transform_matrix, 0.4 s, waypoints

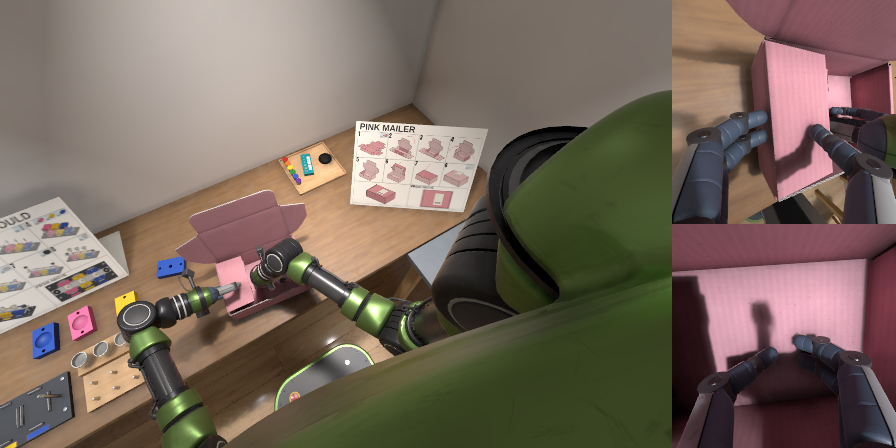R 450 -22 20, 18 -8 -98, -11 -99 6, 19, tips 0 -15 144, 12 19 146, -12 22 145. L 467 109 87, 29 -45 -84, -28 -88 38, 45, tips 0 37 145, 12 -26 146, -12 -25 146. Base. Camera 86 -33 915, 42 -26 -87, -52 -85 0
right matrix: 0.977 -0.113 0.179 0.450 -0.099 -0.992 -0.084 -0.022 0.187 0.064 -0.980 0.020; gripper: 0.019; thumb: 0.000 -0.015 0.144; index: 0.012 0.019 0.146; middle: -0.012 0.022 0.145
left matrix: 0.916 -0.276 0.290 0.467 -0.124 -0.884 -0.451 0.109 0.381 0.377 -0.844 0.087; gripper: 0.045; thumb: 0.000 0.037 0.145; index: 0.012 -0.026 0.146; middle: -0.012 -0.025 0.146
base: 0.000 0.000 0.000

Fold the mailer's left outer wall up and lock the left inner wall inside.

right matrix: 0.980 -0.110 0.168 0.447 -0.097 -0.992 -0.086 -0.023 0.176 0.068 -0.982 0.010; gripper: 0.022; thumb: 0.000 -0.020 0.146; middle: -0.012 0.020 0.146
left matrix: 0.914 -0.261 0.311 0.469 -0.122 -0.907 -0.403 0.107 0.388 0.330 -0.861 0.083; gripper: 0.044; thumb: 0.000 0.036 0.145; index: 0.012 -0.025 0.146; middle: -0.012 -0.020 0.146
base: 0.000 -0.001 -0.001
